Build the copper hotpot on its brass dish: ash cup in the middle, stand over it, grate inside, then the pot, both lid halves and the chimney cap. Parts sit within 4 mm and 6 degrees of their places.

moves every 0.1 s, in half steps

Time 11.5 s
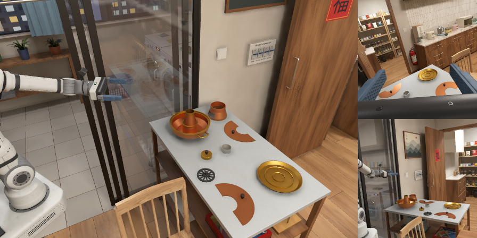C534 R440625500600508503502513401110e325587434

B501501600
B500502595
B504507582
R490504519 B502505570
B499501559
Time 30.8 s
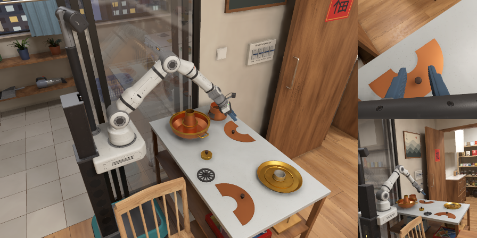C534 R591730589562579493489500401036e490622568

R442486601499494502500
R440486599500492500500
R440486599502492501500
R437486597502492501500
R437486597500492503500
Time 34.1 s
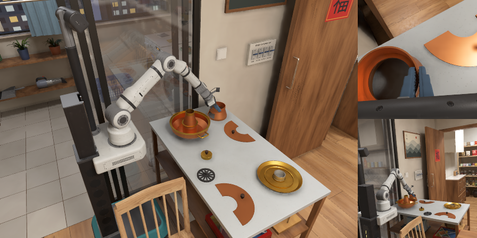C534 R573744633560580501501500400005e484632592

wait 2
R498498499
R498486499
R501470498
R504444495
R507428485501502498500
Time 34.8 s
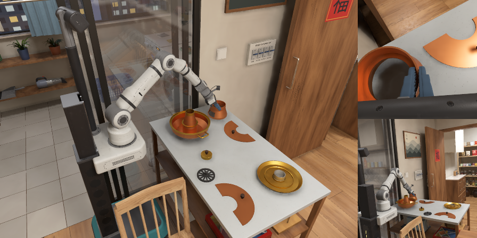C534 R573738633560580500501499400005e482629590

R521436457501506498500
R537458426503510500500
R548480404503514500500
R552492397501516498500
R552498394500514500500
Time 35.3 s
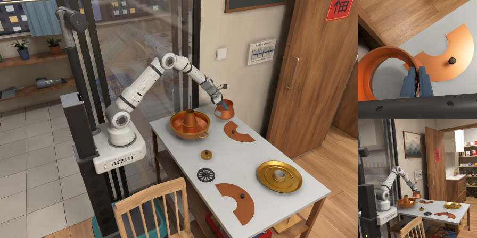C534 R582729614560580495491500400005e485623580

R550498393500514500500
R547498390501514498500
R546498392501514498500
R546498392501514498500
R545498390501514498500
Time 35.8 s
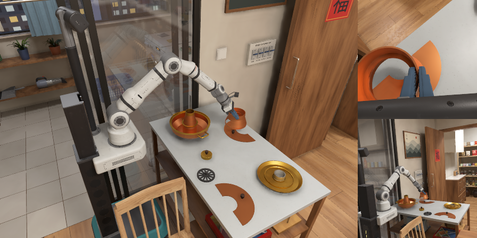C534 R594729588559580488480500402005e492625567

R542496391501514498500
R540496389500514500500
R539498388500514500500
R539500388501514498500
R536496388501514498500
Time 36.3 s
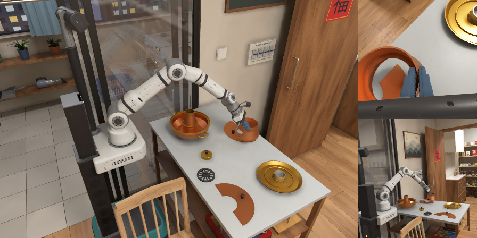C534 R606730556556580480466500406005e498629554

R536496388501514498500
R533498388501514498500
R533498388501516498500
R532498387500516500500
R530496386498514499500
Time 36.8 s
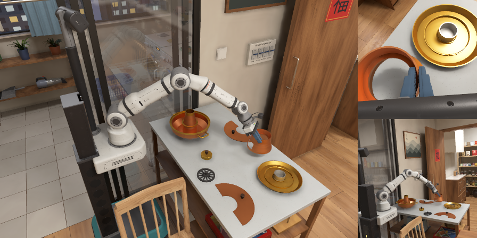C534 R616730526553580472454500411005e504636541

R530498386500514497500
R527498386501514498500
R527496386501514498500
R526496388501516498500
R524498393500516497500
